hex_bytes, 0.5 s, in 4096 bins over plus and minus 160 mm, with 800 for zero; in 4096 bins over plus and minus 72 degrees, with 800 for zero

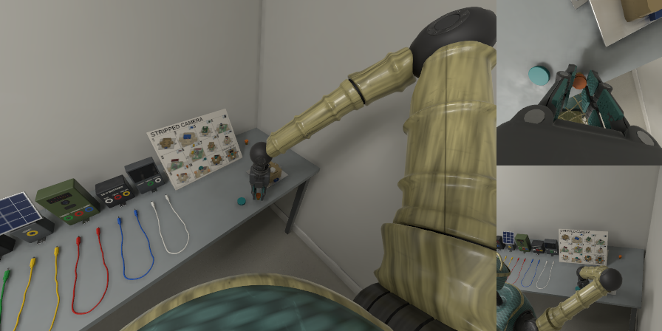R 47 602 477, 0 100 0, 99 0 -14, 22. Base. Head -14 42. Camera 652, 0 67 74, 100 0 0

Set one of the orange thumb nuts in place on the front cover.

8B57F14987FA8006FAE51800800800800800
